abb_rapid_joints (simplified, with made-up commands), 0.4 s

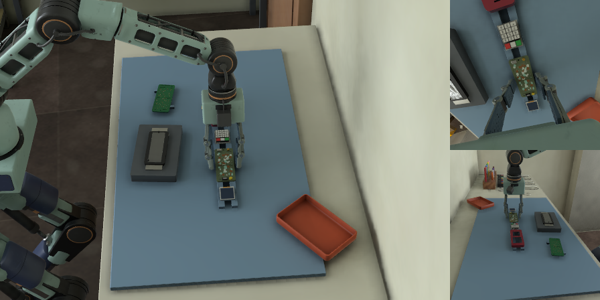R joints 15 39 15 78 -20 64 -87, 607 -89 42, 0 -14 -99, 100 4 0, 52. Torso joints 258. Camera 611 -1369 1319, 0 72 -70, 100 -2 -2
MoveAbsJ [14.7,39.1,15.4,78.2,-19.6,64.4,-86.6], v10, fine, tool0;
g_MoveTo 51.9;
Set_torso [258.3];

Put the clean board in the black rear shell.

MoveAbsJ [14.6,39.0,15.4,78.0,-19.6,64.8,-86.7], v10, fine, tool0;
g_MoveTo 51.4;
